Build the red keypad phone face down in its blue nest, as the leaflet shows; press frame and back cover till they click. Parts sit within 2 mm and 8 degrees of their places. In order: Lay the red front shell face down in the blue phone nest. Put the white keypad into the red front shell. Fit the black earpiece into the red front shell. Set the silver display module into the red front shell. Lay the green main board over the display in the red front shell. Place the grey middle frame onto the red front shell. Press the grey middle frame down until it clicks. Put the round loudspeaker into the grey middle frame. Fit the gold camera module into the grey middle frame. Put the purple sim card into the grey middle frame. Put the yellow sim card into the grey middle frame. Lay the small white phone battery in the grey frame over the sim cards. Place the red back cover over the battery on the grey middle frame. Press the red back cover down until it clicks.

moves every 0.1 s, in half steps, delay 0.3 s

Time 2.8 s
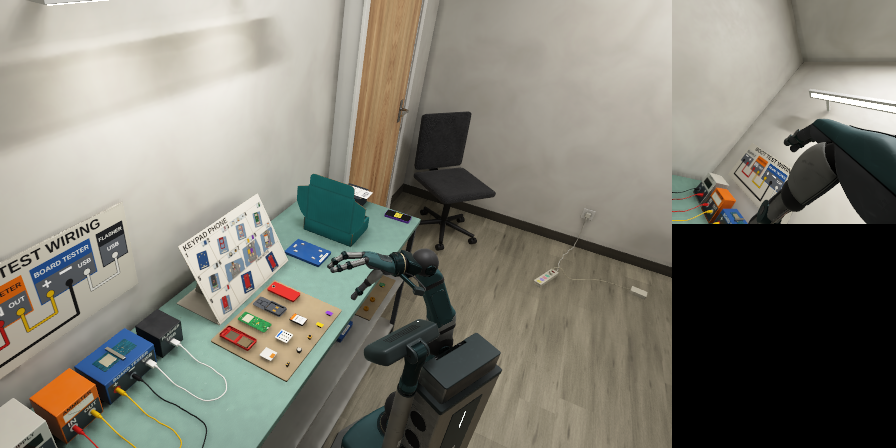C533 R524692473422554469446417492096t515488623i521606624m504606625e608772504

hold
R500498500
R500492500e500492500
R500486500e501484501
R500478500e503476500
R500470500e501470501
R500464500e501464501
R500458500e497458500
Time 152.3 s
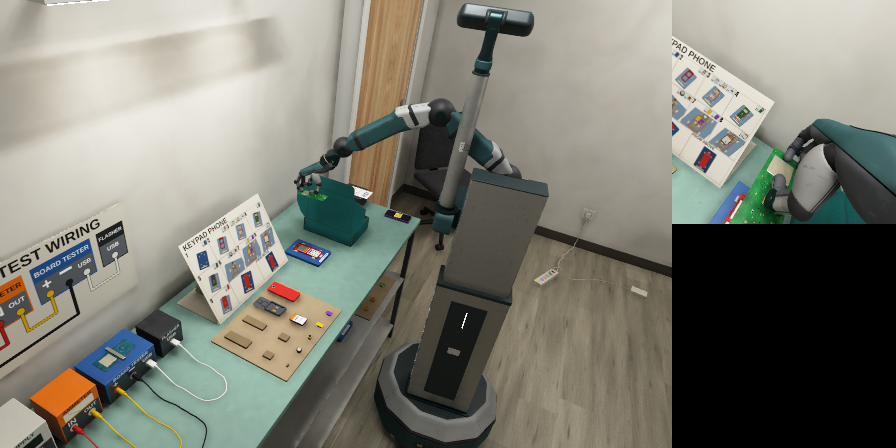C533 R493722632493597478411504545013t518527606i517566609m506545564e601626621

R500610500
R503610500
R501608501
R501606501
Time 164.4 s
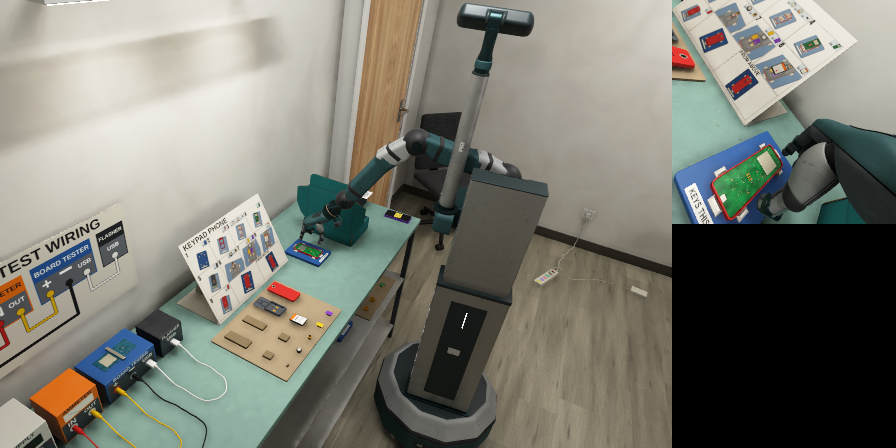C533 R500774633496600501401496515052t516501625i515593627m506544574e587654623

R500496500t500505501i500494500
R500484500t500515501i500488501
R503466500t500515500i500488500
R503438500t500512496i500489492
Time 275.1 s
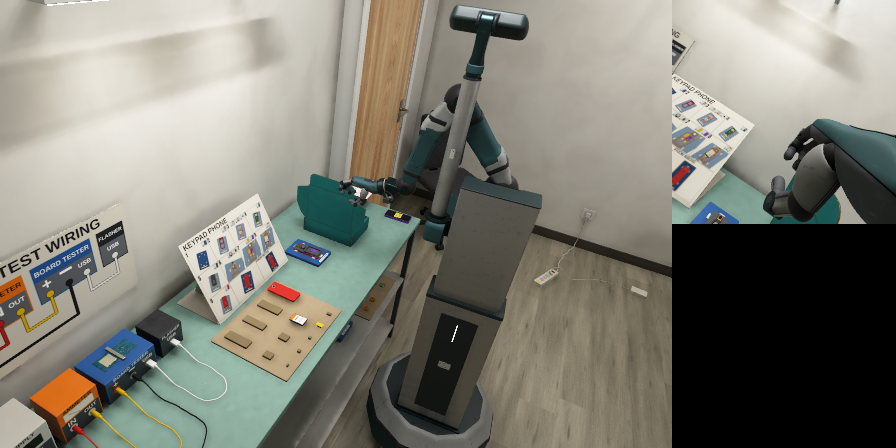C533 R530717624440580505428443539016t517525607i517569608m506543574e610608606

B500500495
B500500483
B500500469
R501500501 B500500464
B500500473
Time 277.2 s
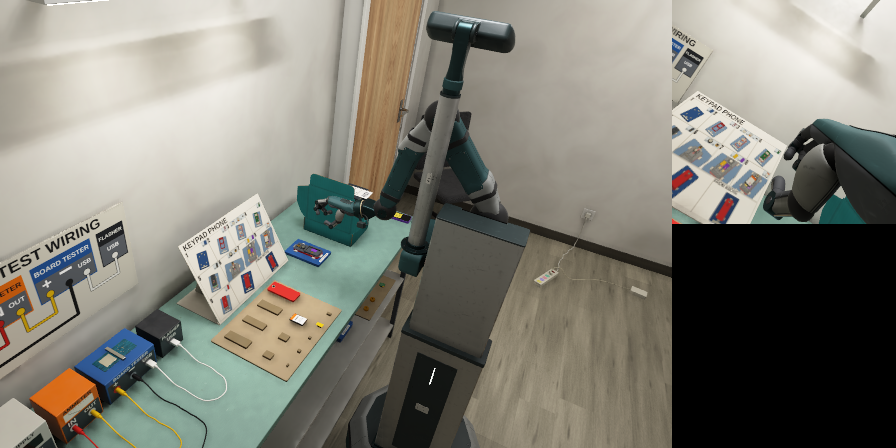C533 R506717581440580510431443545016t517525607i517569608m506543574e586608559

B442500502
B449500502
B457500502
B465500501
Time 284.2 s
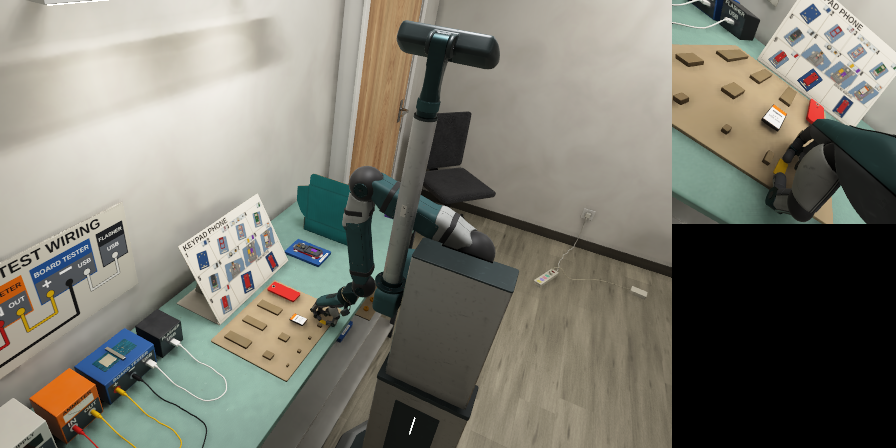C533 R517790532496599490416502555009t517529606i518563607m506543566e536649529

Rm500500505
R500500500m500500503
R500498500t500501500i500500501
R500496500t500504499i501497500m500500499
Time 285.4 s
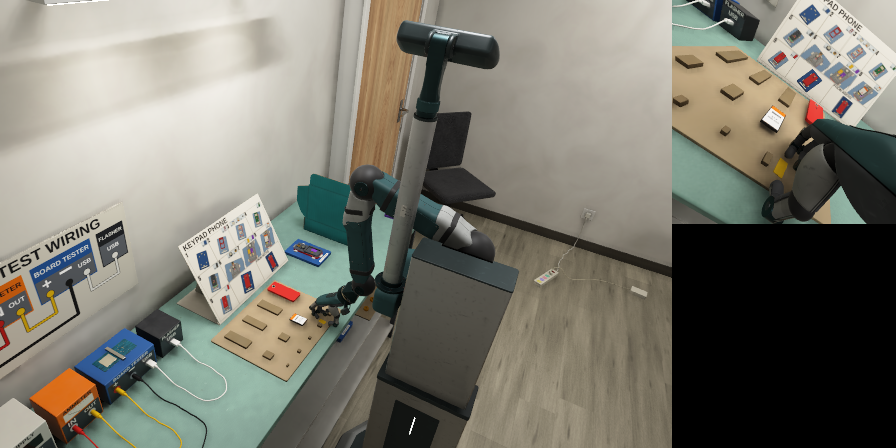C533 R517788532496599490416502555026t516518609i516576610m506543572e537648529

hold
R501492501t502512496i502489496
R506482506500502500500t500503499i500498499
R507474510500504500500t500502500i500498500m500500497
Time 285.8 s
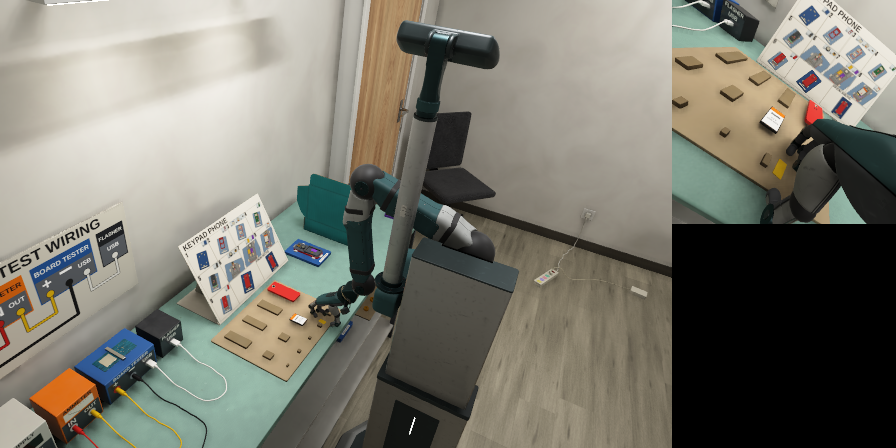C533 R517788532496599490416502555035t515512611i515581612m506543574e537648529

R508472511500504500500t500499499i500502499
R507478510500504500500t501507497i501492497m500500501
R504486507t500498501i500501500m500500502
R501492501t500501499i500499498m500500499
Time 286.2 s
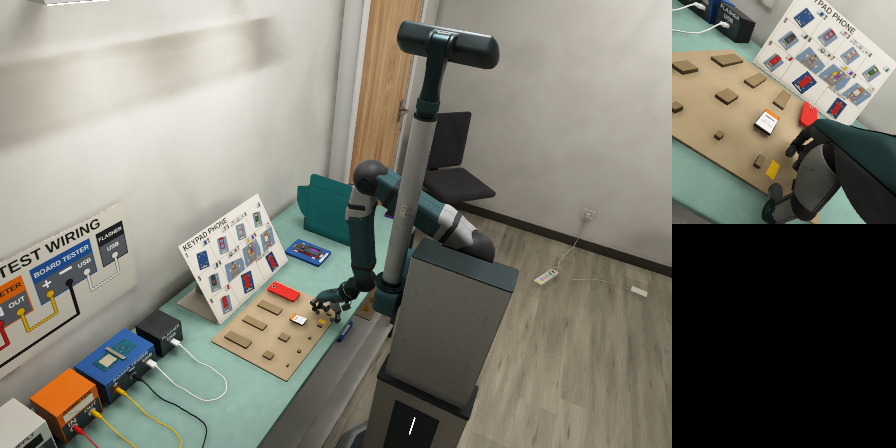C533 R518784534496599490417502556028t516517609i515578611m506543573e538644529

Rt501502499i501497499m500500501
Rt500497504i501499497
R501500501t500499500i501493499m500500499
Rt500501499i500497500m500500501
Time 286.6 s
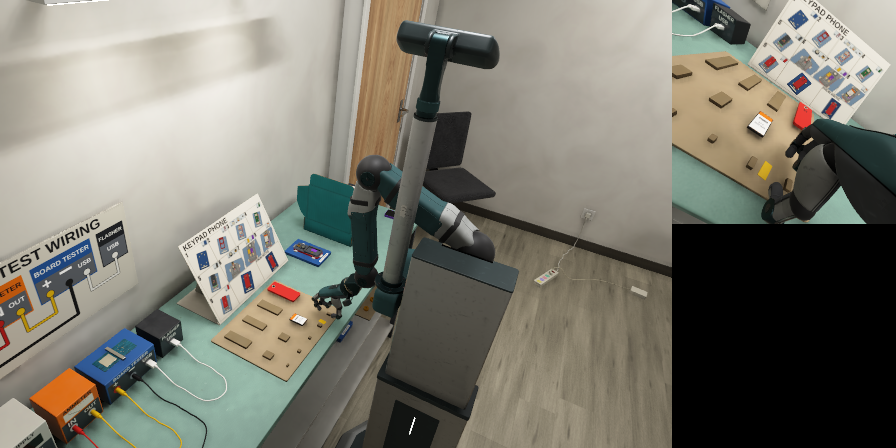C533 R519781535495599490418502557026t516519608i516575609m506543572e540641530

Rt500500496i500503500
Rt500505497i500499500m500500499
R497508497t500502499m500501500
R492518494501496501500t500504499i500494499m500500498
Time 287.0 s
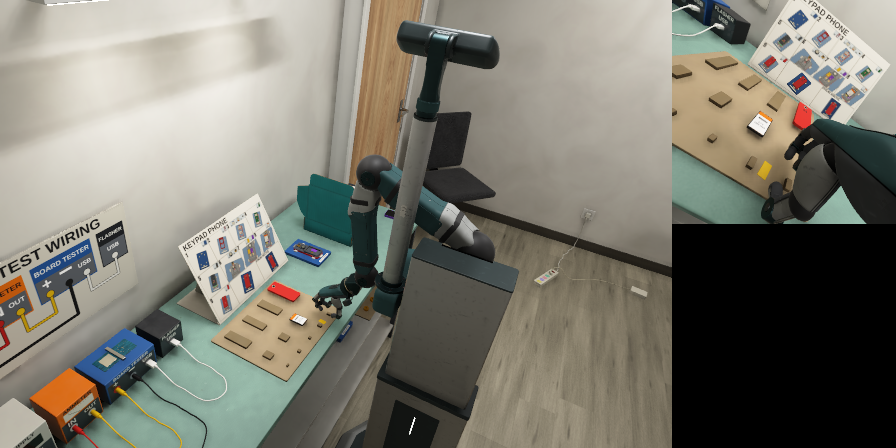C533 R519781535495599490418502557021t516520608i517569607m506543573e540641530

R489526494m500500497
R489530494501496501500t501502500i500501500m500500501
R493528496501496501500
R497524497
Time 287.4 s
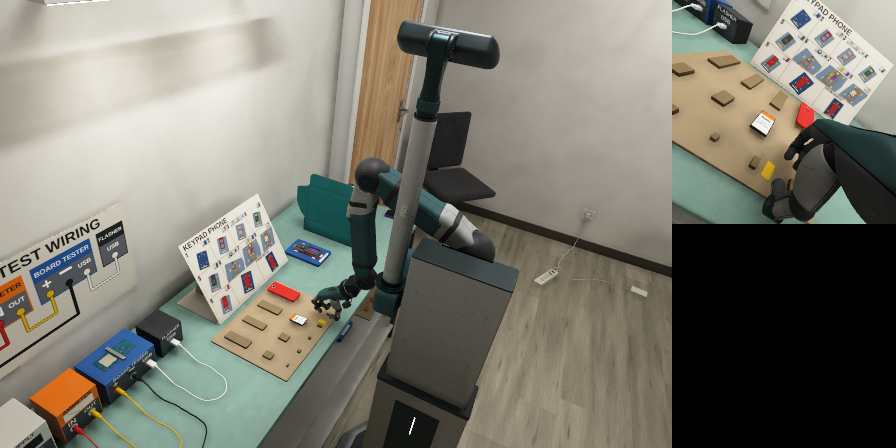C533 R518784534495599490417501556018t516523606i517568607m506543573e539643530

R500518500500500500500
R500512500
R500508500
Ri500500501
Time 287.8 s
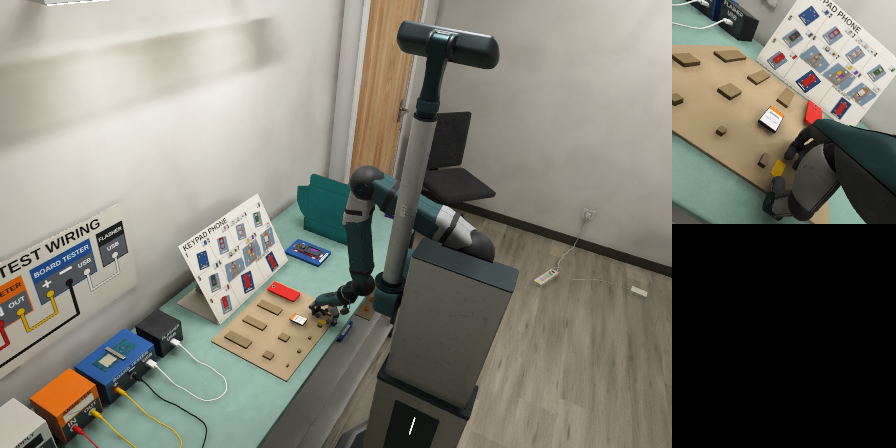C533 R516789533495599491416501554017t517525606i517569607m506544574e537649530

Rt500511501i501489501
Rt500501500i500499500
Rt500503500i500498500m500500497
Rt500502499i500500499
Rm500500497
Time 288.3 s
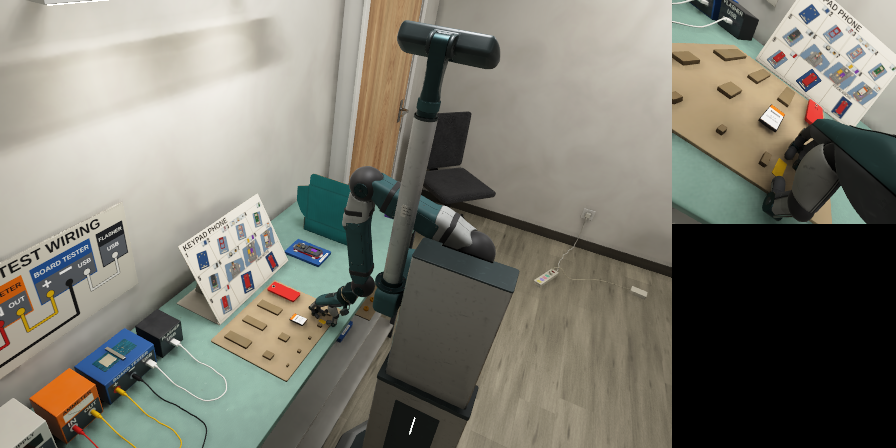C533 R516790534495599491416501555015t517525606i517568607m506544574e536650530

Rm500500497
R500502500
R500496500i500498500m500500497
R501488501
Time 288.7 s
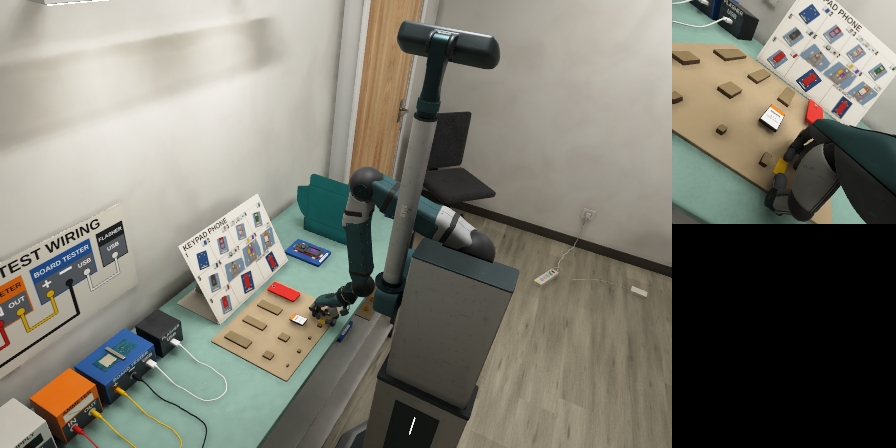C533 R516790534495599491416501554011t517529605i518565606m506544571e536650530

R503480500t500502500i500497500m500500498
R501476499
R500474500t500501500i500498500
R500478500
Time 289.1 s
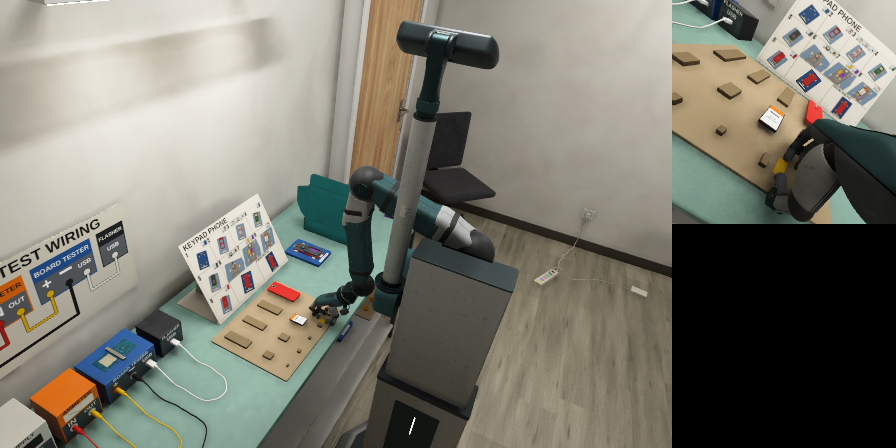C533 R516789534495599491416501555010t517529606i518565607m506544568e537649530

R500486500m500500501
R500492500t500502499i500498499
hold
hold
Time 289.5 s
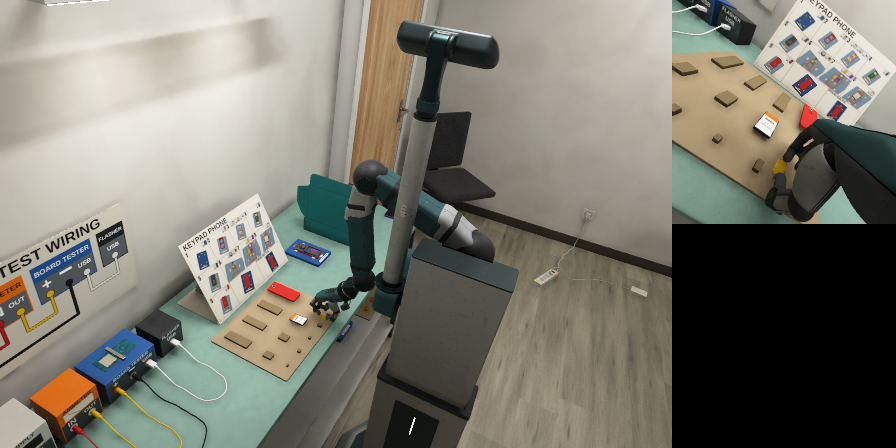C533 R516784534495599491416501555010t517529606i517565608m506544567e538644529

hold
hold
R499488493500498500500
R497472486500496500500
R495454477500494500500
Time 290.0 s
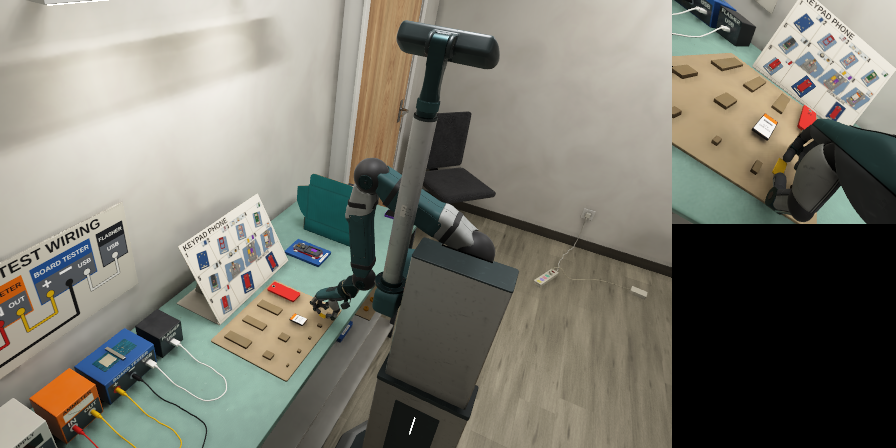C533 R516783534495599491416501555010t517529606i517565608m506544568e539643529

R492444472500492500500
R493448473500492500500
R496460479500494500500
R496474487
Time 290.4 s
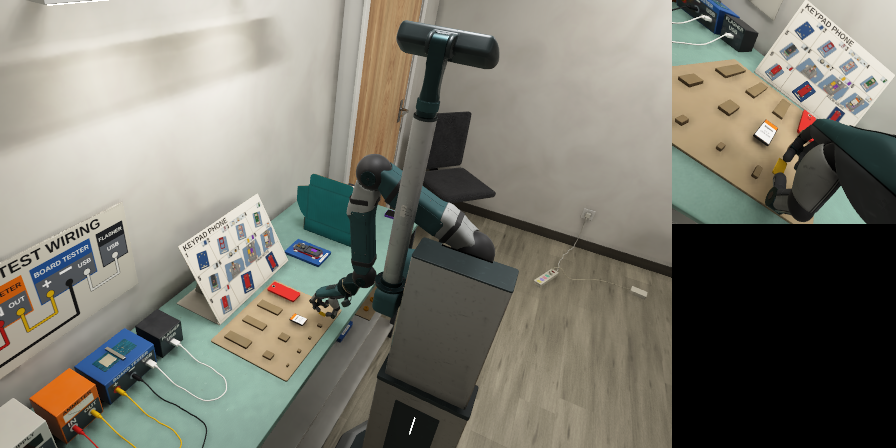C533 R516778531495599491415501552010t517529606i517565608m506544568e540637526

R499486493
R499494496
hold
hold
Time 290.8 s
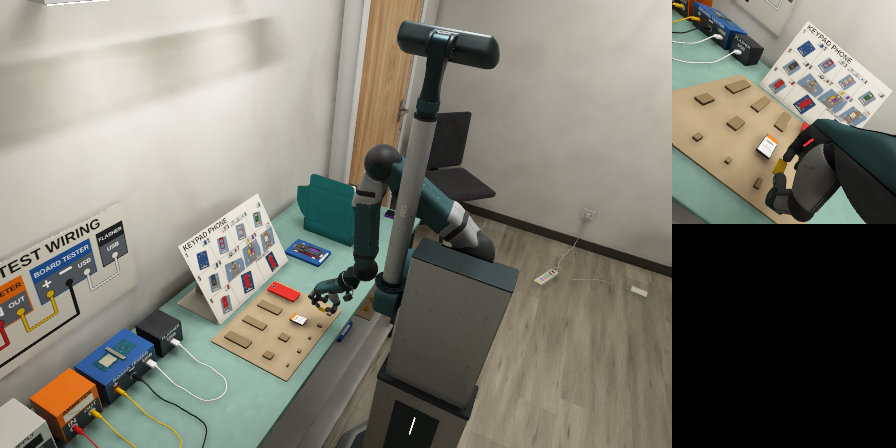C533 R515769527495599491413500549010t517529606i517565608m506544568e544629521

hold
B502500500
B509500500
B519500499
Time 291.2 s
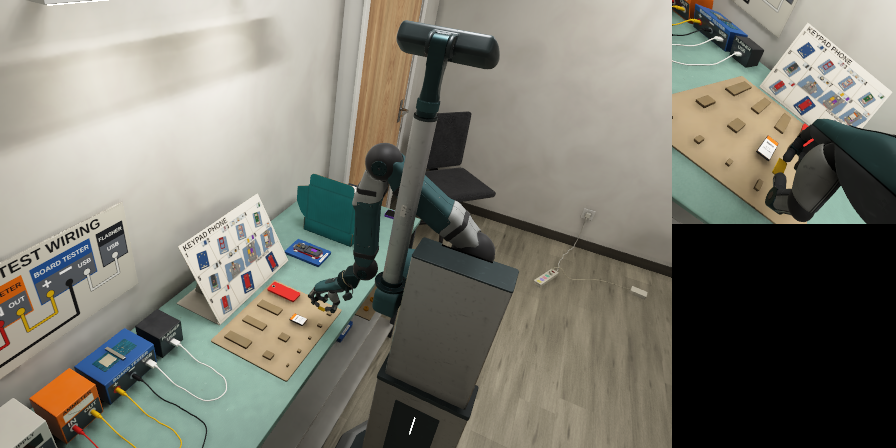C533 R515768527495599490413501549010t517529606i517565608m506544568e544628521

R503500503500500500500 B529500498
B539500497
B548500496
B555500495
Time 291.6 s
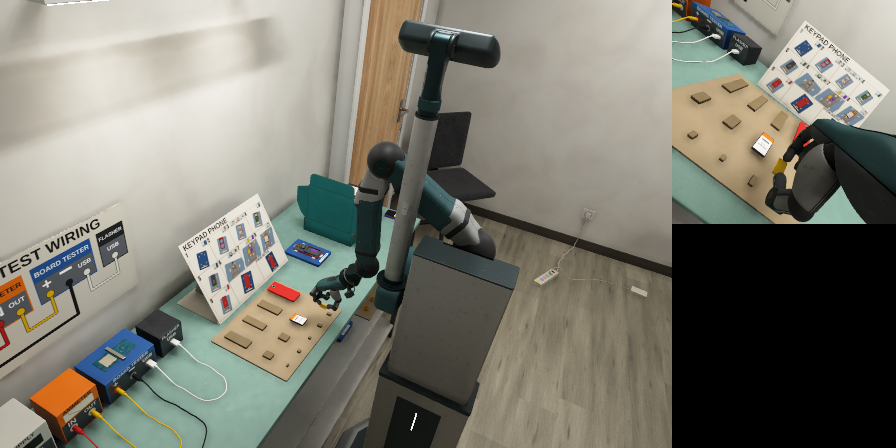C533 R517768531495599491413501549010t517529606i517565608m506544568e546628524

B561500495
B566500495
B569500495
B571499494
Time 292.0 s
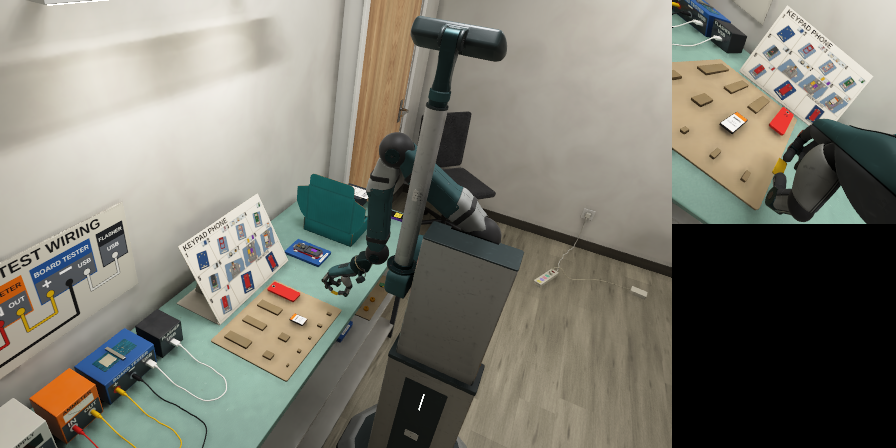C533 R527768550495599491413501549010t517529606i517565608m506544568e555628541

B571499494
R500500500 B570500496
B566500497
B561500495
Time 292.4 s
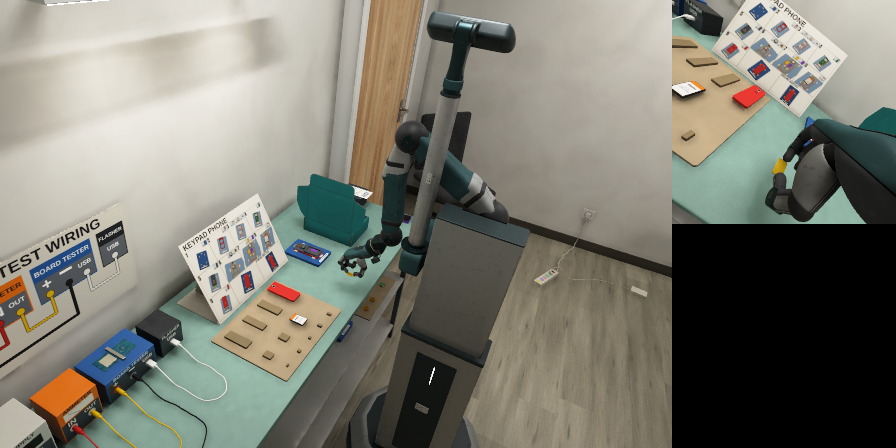C533 R542768578495599491414501551010t517529606i517565608m506544568e569628567

B556499495
B548500496
B540500498
B531500499
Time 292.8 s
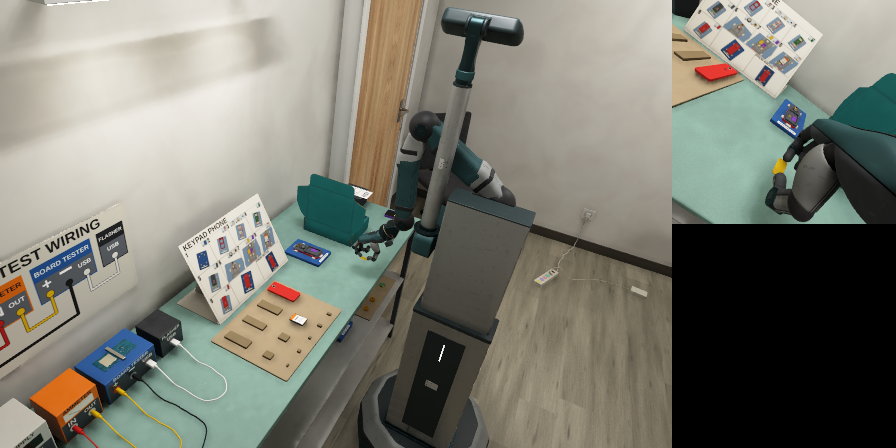C533 R555768602495599491415501552010t517529606i517565608m506544568e583628592

B521500498
B510500499
hold
hold
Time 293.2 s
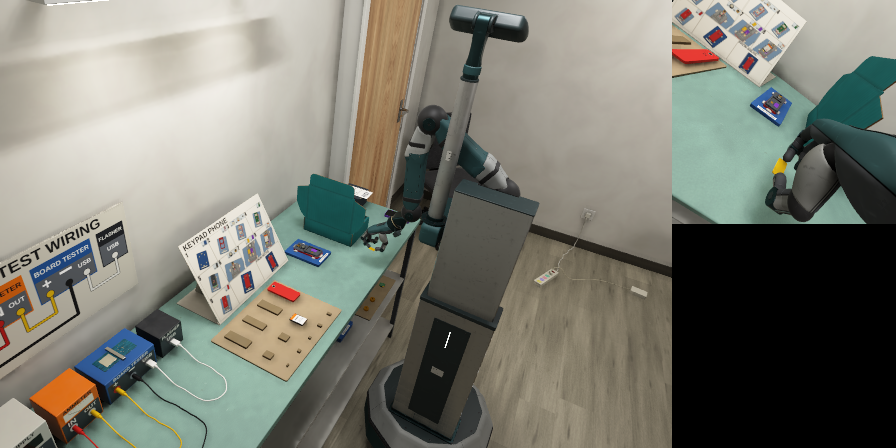C533 R564768617495599491415501553010t517529606i517565608m506544568e592628608

hold
hold
hold
hold
